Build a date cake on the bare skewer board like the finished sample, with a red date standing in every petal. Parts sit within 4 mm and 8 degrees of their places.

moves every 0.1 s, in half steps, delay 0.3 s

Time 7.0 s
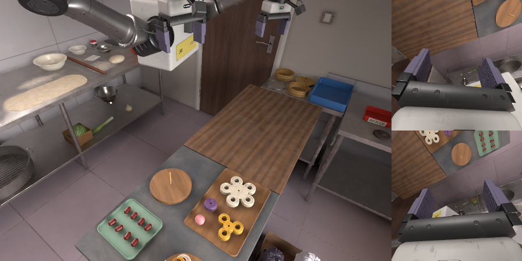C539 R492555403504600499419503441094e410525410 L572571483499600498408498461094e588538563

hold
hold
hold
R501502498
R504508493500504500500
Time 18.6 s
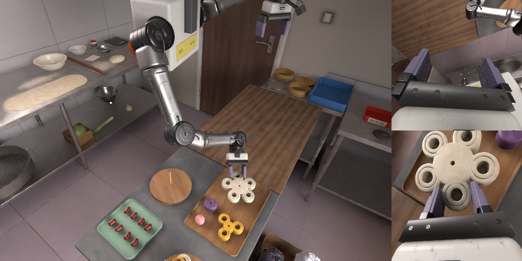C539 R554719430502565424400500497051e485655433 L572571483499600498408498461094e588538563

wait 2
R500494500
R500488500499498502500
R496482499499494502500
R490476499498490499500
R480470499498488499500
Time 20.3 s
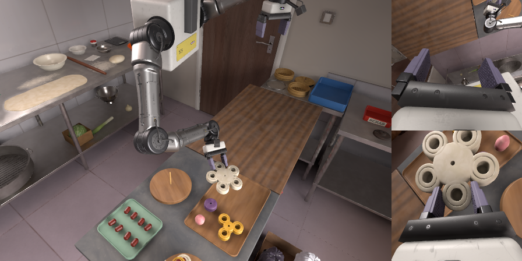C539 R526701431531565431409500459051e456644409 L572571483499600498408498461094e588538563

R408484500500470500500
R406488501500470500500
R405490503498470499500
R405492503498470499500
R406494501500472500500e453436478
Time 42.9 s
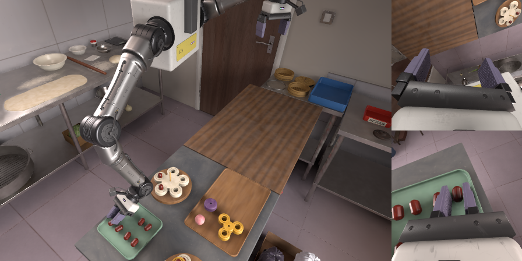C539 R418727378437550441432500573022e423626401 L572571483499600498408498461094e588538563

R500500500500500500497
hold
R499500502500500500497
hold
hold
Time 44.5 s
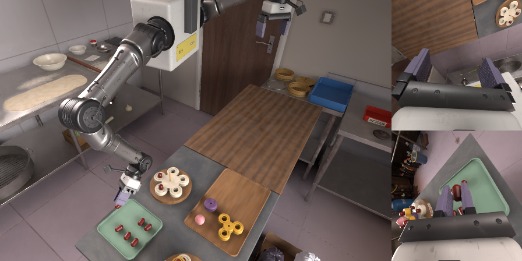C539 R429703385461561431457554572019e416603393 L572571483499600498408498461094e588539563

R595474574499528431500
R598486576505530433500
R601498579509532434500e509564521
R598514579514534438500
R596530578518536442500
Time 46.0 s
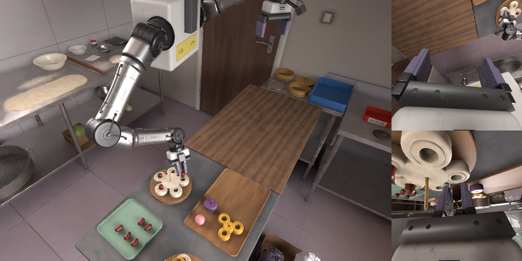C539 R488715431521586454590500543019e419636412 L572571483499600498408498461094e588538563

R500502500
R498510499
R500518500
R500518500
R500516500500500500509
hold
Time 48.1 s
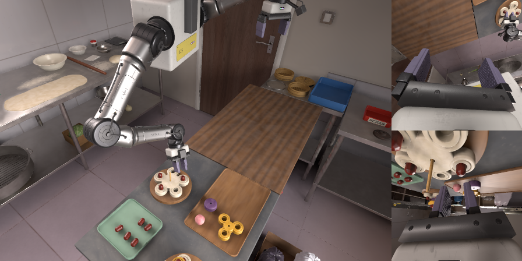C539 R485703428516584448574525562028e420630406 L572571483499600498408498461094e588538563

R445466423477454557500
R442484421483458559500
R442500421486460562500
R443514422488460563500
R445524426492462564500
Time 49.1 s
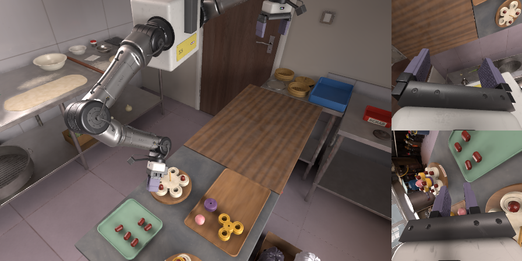C539 R457699389483567427452559565028e421606392 L572571483499600498408498461094e588539563

R475566471513476561500
R485562484514480554500
R492548493511486539500
R497532497508492525500
R498514499504496514500
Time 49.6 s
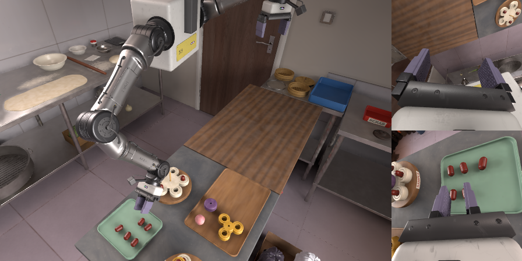C539 R449714379465559427417517553028e424616395 L572571483499600498408498461094e588539563

hold
hold
hold
hold
R500510500501502498497e510504501
R500522500
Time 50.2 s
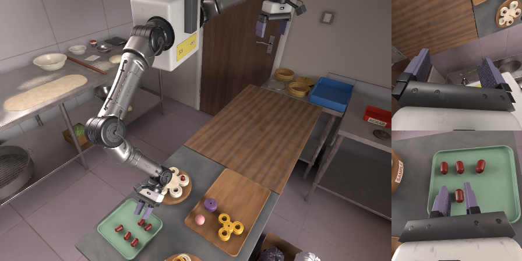C539 R448720379460556428412499548028e428623397 L572571483499600498408498461094e588539563

R502530501
R500532503
R499524502
R500516500500500500497
R500510500
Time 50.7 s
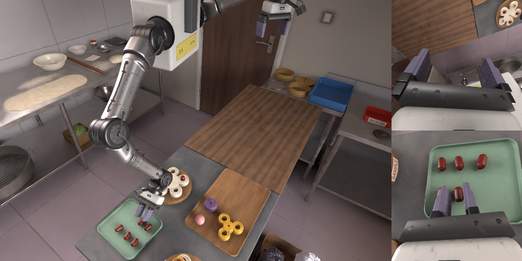C539 R448726379459556428413500549025e431627399 L572571483499600498408498461094e588538563

R500506500500500500497
hold
R500500500500500500497
hold
R500500500500500500497
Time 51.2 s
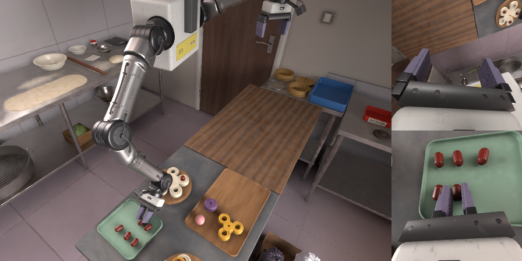C539 R448728379459556428413500549020e431629401 L572571483499600498408498461094e588538563

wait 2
R500488500498500493497
R503476500495498485500
R506466500491496468500
R513464503489494451500
R518460510493492438500
R524458518498492429500
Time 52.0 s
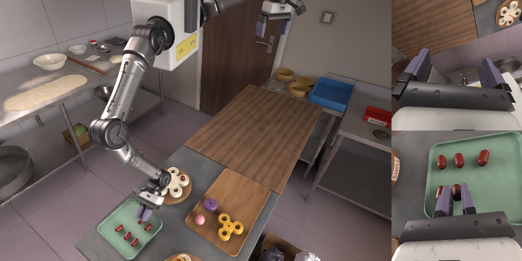C539 R449724379468558425413513548019e428625399 L572571483499600498408498461094e588538563

R530460526507494427500
R538466533515496428500
R541472538525498432500
R543478545533500434500
R545482546542502439500
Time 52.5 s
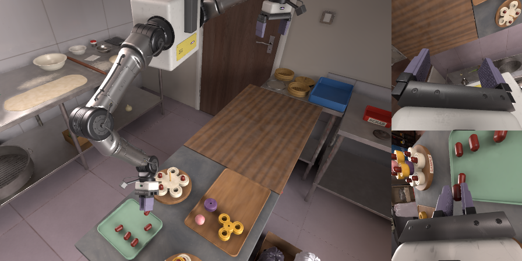C539 R456713385512566426436562545019e419611395 L572571483499600498408498461094e588538563

R545488549550502445500
R545494552558504455500
R547498556564506463500
R547506559568508474500
R544512559568510482500
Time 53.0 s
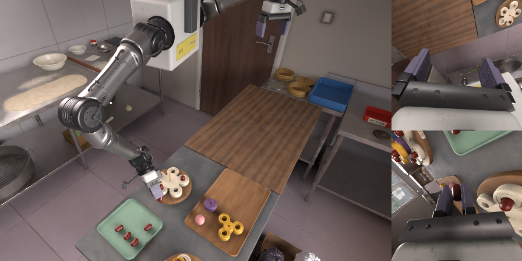C539 R468709398549574455473562574019e416602393 L572571483499600498408498461094e588538563

R538522551565510492500
R528528540557510501500e513520500
R517526523540508506500
R508522512526506504500
R500512506513504503500
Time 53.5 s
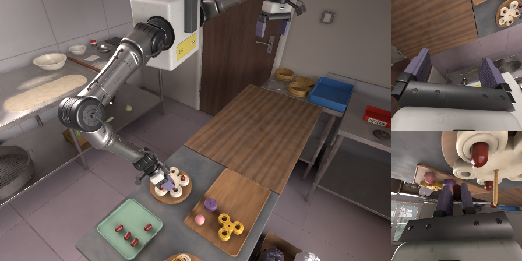C539 R478713412558582497488512599019e418604392 L572571483499600498408498461094e588538563

R499504502
hold
hold
hold
hold
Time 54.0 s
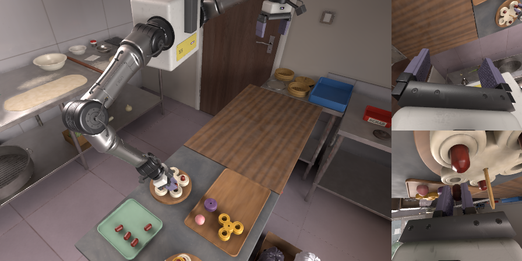C539 R479716414556583505491500600019e419606393 L572571483499600498408498461094e588538563

R500510500
R500518500
R500518503
R500514500500498500509
hold
hold
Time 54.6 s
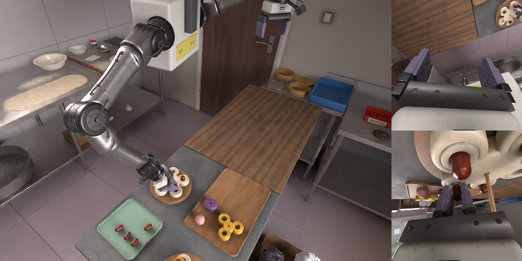C539 R479718414556583505491500600019e418608394 L572571483499600498408498461094e588538563

hold
hold
hold
R500486497496500499500
R498472493489500498500
R491472474470498495500
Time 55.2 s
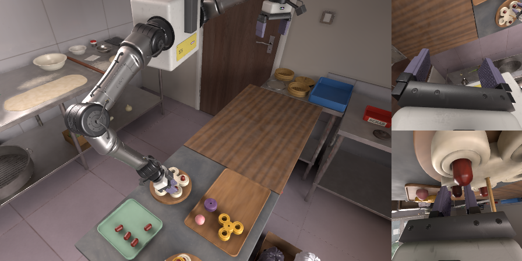C539 R479719414556583506490500599028e418609394 L572571483499600498408498461094e588538563

R485480456451498495500
R479488445436498503500
R474492441430500514500
R471496438431500528500
R470498440436502537500
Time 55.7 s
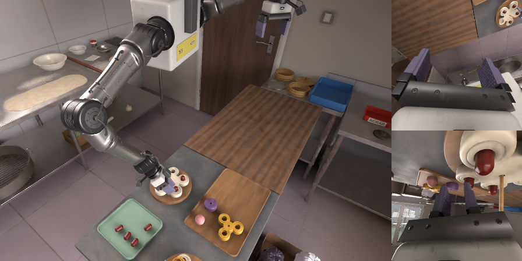C539 R477714407558580484489527596028e418605393 L572571483499600498408498461094e588538563

R470500443444504549500
R470502445452508559500
R471504448461508564500
R470506453472510569500
R470508455483512572500e534528500
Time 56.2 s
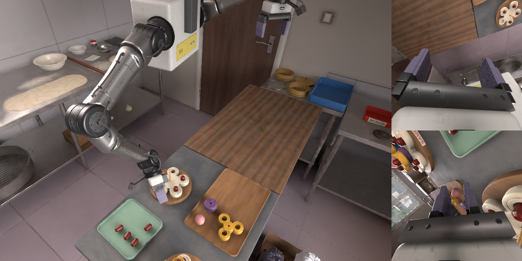C539 R468713389526571435468570563028e420611394 L572571483499600498408498461094e588538563

R471510457493512573500
R473512461505514573500
R472514465515516571500
R478516473520516562500
R483520483522514551500
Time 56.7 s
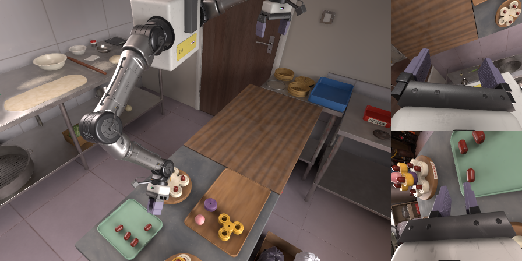C539 R460715377474562426433543560028e429619395 L572571483499600498408498461094e588538563

R489518491520510535500
R494512498516506522500
R498506499508504509500
hold
R500500500500500500500
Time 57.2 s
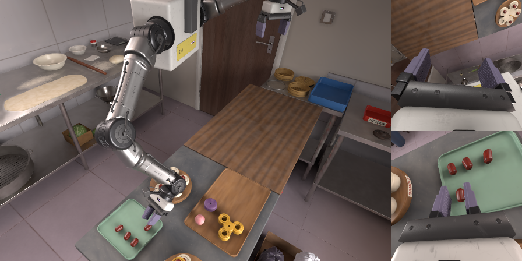C539 R456719373442556442430502572028e437626397 L572571483499600498408498461094e588538563

hold
R498502499500500500497
R500512500
R500522500500502500500
R499528502
R500530500
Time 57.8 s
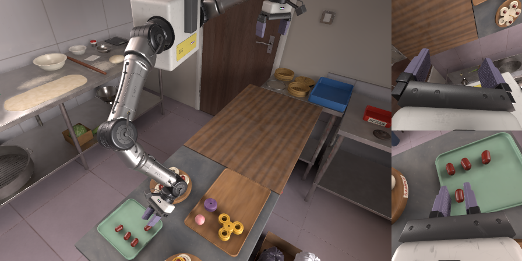C539 R456720373440556443431500572028e438627397 L572571483499600498408498461094e588538563

R500524500
R502518501500500500497
R500510500
R500504500500500500497
hold
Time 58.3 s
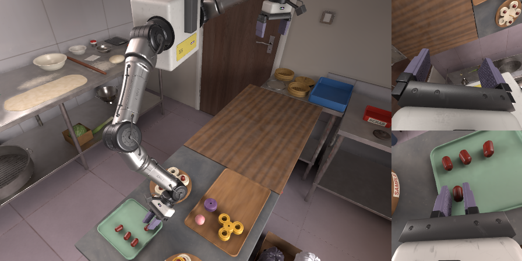C539 R456727373440556443431500573022e440632400 L572571483499600498408498461094e588538563

R500500500500500500497
hold
R500500500500500500497
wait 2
R500484500497500495497
R502464501491498487500
R503442503481498470500
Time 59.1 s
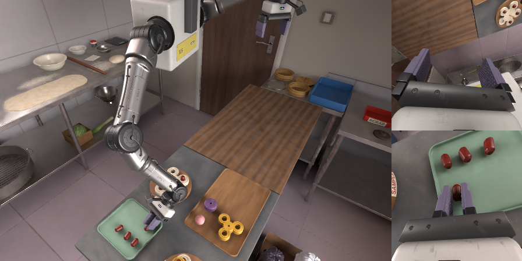C539 R456728373440556443431500573019e440633401 L572571483499600498408498461094e588538563

R508428512473498455500
R513418527473498442500
R517414544477500432500
R520416562482502426500
R521426576490504426500
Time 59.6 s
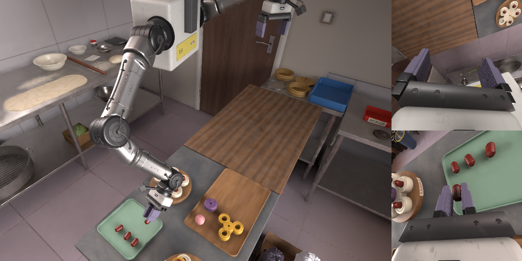C539 R457714375456560433434529569019e432622396 L572571483499600498408498461094e588538563

R525438590499506425500
R529450601507506424500
R530464613519508426500e487490502
R530480618526510430500e490508505
R532500622535512435500
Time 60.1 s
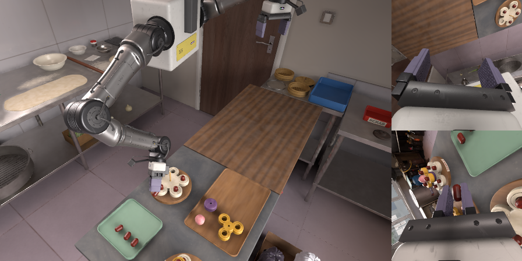C539 R464693398503569428478571567019e420603392 L572571483499600498408498461094e588538563

R529522625544514440500
R526552617551516447500
R522576601554518456500
R515588574552518468500
R509588548548514478500
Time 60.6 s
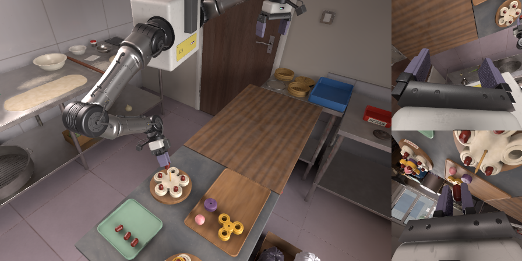C539 R472695430539578451525542587019e416613397 L572571483499600498408498461094e588538563

R503570521536510486500
R501548508525508492500
R500524503
hold
hold
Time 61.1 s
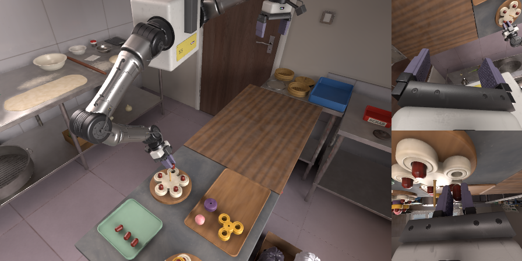C539 R474714442551582474541503591019e415622403 L572571483499600498408498461094e588538563

R498510499500500500500
R500518500
R500518500
R500512500500500500509
R500506500
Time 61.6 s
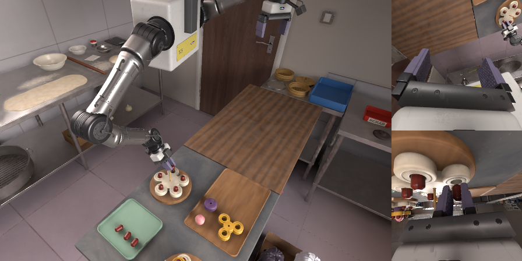C539 R474718442551583477542500591019e415624404 L572571483499600498408498461094e588538563

hold
hold
hold
hold
hold
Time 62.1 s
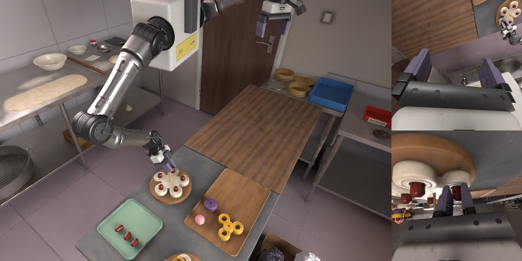C539 R474719442551583477542500591025e415625405 L572571483499600498408498461094e588538563

hold
R500484500497498500500
R501466498492492503537
R508450491479480509500e512474476
R516438482467466514500
R532436469457458519500
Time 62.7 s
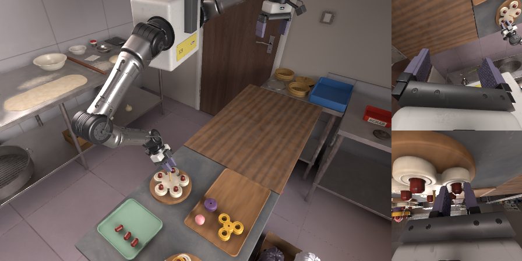C539 R474716442551583476539503592028e415623403 L572571483499600498408498461094e588538563

R544442458452454525500
R554452449452452528500
R560464443453454530500
R562476440454454535500
R565486443456454536500
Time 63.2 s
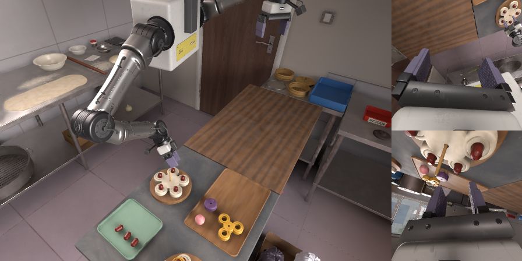C539 R484700433547580463498542591054e421616396 L572571483499600498408498461094e588538563

R565494440458456540500
R564502441459456541500
R564510441462456544500e556514493
R561516442464458548500
R560524443465458549500
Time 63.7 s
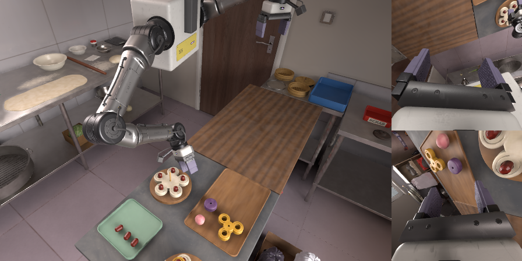C539 R499697418538578450451563560065e430617394 L572571483499600498408498461094e588538563

R556536448468458552500
R550546454473460553500
R542554460474462554500
R530558471478464550500
R519556482483470544500
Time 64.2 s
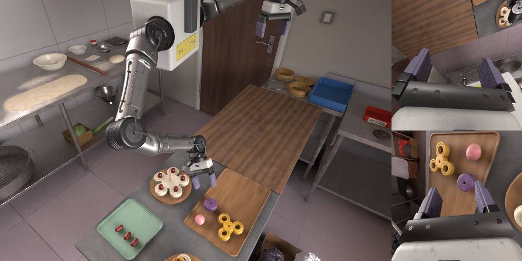C539 R517705401524574437408537509065e449624394 L572571483499600498408498461094e588538563

R508544491490478533500
R501530498495486522500
R498516499496494510500
hold
R500500500500500500500
